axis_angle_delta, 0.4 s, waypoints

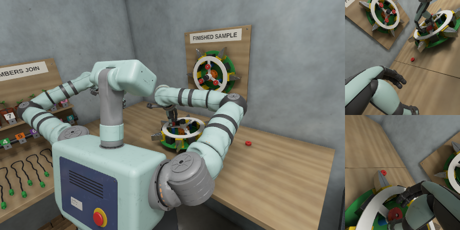R 519 48 956, 0 0 -100, 99 17 0, 34, tips 12 11 105, 21 57 106, 6 58 105. L 467 367 1020, -1 -1 -100, -82 57 0, 49, tips 13 -9 104, 20 -70 105, 5 -70 105. Base. Camera -178 -394 1363, 77 49 -41, 49 -87 -11

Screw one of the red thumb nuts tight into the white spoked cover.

right position: 2.4 1.7 0.0; rotation: 0.16 -0.86 -0.48 0.2; gripper: 5.2; thumb: 0.2 -0.6 0.0; index: -0.1 1.3 0.0; middle: 0.0 1.2 0.0
left position: 0.1 0.0 -0.1; rotation: 0.23 0.97 0.09 0.1; gripper: 4.8; thumb: 0.0 0.0 0.1; index: 0.0 0.0 0.0; middle: 0.0 0.0 0.0
base: 0.0 0.0 0.0
